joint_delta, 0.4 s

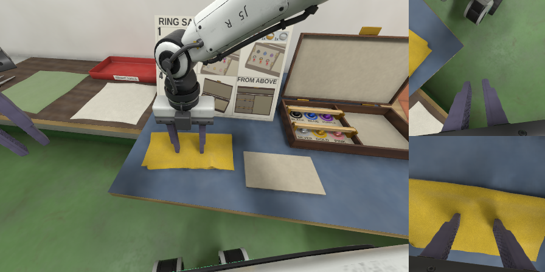R joints 130 1 -130 94 -44 58 73, 420 1 14, 0 0 -100, -15 -99 0, 60. L joints 148 58 -122 115 -57 97 93, 354 278 163, 0 0 -100, -67 74 0, 20. Torso joints 208. Base. Head -7 49. Camera 147 -10 374, 65 -8 -75, -12 -99 0

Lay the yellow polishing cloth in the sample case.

R499500497503497494502480 L500499500499500500499500 B500500500
